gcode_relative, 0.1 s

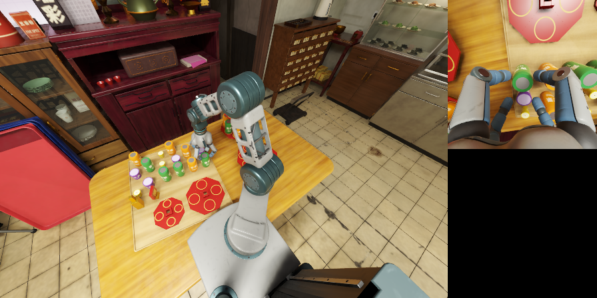R 506 -46 879, 0 0 -100, 82 57 0, 66, tips 0 -43 158, 42 0 158, 0 42 158, -42 0 157. Base. Camera 6 125 1545, 54 -32 -78, -51 -86 0

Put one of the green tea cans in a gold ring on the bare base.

G91 G1 X0.1 Y0.0 Z-0.5 A0.0 B0.0 C0.0 S66.0
